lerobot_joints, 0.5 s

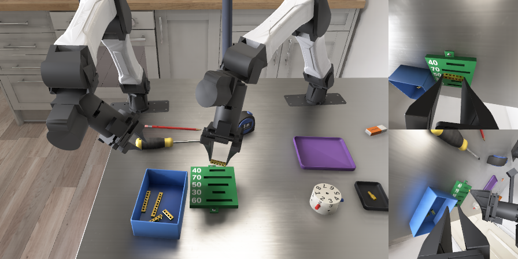R joints -8 26 78 85 50 -48, 392 -260 123, -3 66 -75, -58 60 55, 18. L joints 49 36 73 47 98 31, 383 -73 54, 37 -21 -90, 31 94 -10, 39. Camera 943 -164 595, -78 4 -62, 6 100 -1
{"right_j1.pos": -7.9, "right_j2.pos": 26.3, "right_j3.pos": 77.9, "right_j4.pos": 85.3, "right_j5.pos": 49.6, "right_j6.pos": -47.9, "right_grip.pos": 24, "left_j1.pos": 49.4, "left_j2.pos": 36.2, "left_j3.pos": 72.9, "left_j4.pos": 46.7, "left_j5.pos": 98.2, "left_j6.pos": 30.5, "left_grip.pos": 52}

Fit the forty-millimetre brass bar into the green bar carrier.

{"right_j1.pos": -8.9, "right_j2.pos": 25.0, "right_j3.pos": 78.8, "right_j4.pos": 84.8, "right_j5.pos": 50.6, "right_j6.pos": -48.4, "right_grip.pos": 24, "left_j1.pos": 50.3, "left_j2.pos": 45.0, "left_j3.pos": 60.7, "left_j4.pos": 57.8, "left_j5.pos": 102.3, "left_j6.pos": 44.8, "left_grip.pos": 38}
